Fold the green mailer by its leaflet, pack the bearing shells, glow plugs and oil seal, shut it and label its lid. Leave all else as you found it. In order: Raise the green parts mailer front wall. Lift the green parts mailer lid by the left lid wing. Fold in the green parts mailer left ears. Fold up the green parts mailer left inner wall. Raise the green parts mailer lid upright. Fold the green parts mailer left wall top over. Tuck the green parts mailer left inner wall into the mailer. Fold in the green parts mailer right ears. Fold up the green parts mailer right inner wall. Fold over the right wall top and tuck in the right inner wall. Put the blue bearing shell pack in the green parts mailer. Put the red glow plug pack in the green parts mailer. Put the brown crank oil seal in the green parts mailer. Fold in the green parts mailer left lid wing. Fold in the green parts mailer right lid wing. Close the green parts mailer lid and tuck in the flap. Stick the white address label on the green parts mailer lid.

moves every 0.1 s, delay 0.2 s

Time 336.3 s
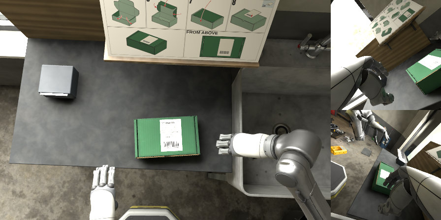C578 R556724265497600498402497521053t513516634i525586636m507585636r489586631e615705189 L460726244493587550507550414052t513483634i524415636m506415635r489414631e407758181

hold
hold
hold
hold
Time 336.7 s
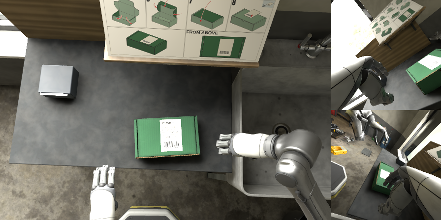C578 R556724265497600498402497521053t513516634i525586636m507585636r489586631e615705189 L460726244493587550507550414052t513483634i524415636m506415635r489414631e407758181

hold
hold
hold
hold
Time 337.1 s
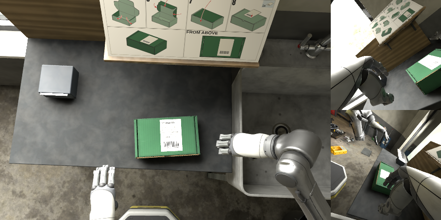C578 R556724265497600498402497521053t513516634i525586636m507585636r489586631e615705189 L460726244493587550507550414052t513483634i524415636m506415635r489414631e407758181

done
